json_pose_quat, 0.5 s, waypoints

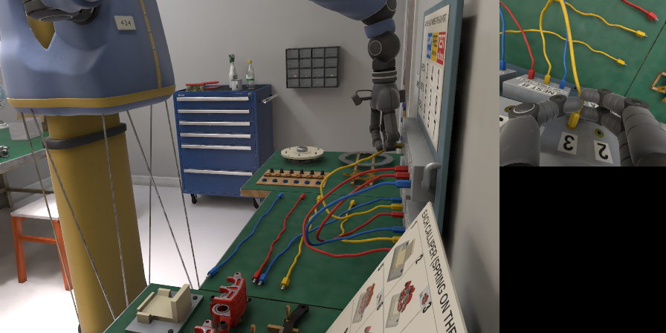R 912 30 213, 6 1 -100, -39 92 -1, 0, tips 0 -12 158, 15 6 162, -15 6 160. Base. Camera 1048 -1067 499, -42 86 -29, 90 43 -5
{"arm": {"position": [0.912, 0.030, 0.213], "rotation": [0.033, -0.198, 0.980, -0.001], "gripper": 0.000, "thumb": [0.000, -0.012, 0.158], "index": [0.015, 0.006, 0.162], "middle": [-0.015, 0.006, 0.160]}, "base": [0.000, 0.000, 0.000]}

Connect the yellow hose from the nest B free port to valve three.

{"arm": {"position": [0.920, 0.030, 0.216], "rotation": [0.032, -0.198, 0.980, 0.000], "thumb": [0.000, -0.009, 0.156], "index": [0.015, -0.001, 0.158], "middle": [-0.015, 0.001, 0.158]}}
